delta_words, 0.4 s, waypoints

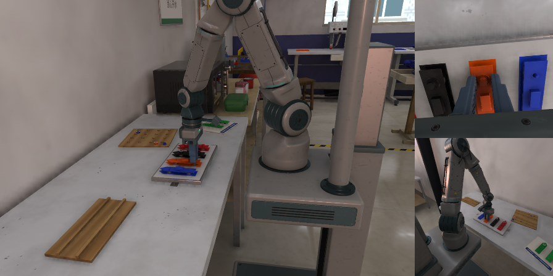R -62 459 1004, 0 100 0, -21 0 -98, 19. Base. Camera 499, -1 36 93, 100 3 0

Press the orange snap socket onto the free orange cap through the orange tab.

R left 25 up 35 away 31 tipaway 0 open 7 B500500500
